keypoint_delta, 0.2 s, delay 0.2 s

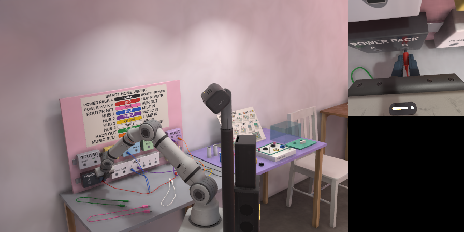R -501 860 1885, -35 80 49, 81 0 59, 12. Base. Camera 1691, -1 25 97, 100 6 0

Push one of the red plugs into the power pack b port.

R493500510510501507491501494 B500500500
